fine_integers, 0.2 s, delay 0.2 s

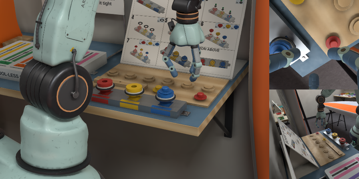R 397 -16 952, -1 0 -100, 61 -79 -1, 50, tips 0 -33 146, 28 16 146, -28 16 146. Camera -546 -739 1431, 65 64 -41, 69 -72 -4
39731,-1650,95243,-29710,-10097,93,4956,0,-3292,14602,2836,1631,14645,-2847,1612,14649

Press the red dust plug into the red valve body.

44023,-3271,90941,-29747,-10112,30,5023,0,-3307,14600,2867,1655,14638,-2885,1621,14645
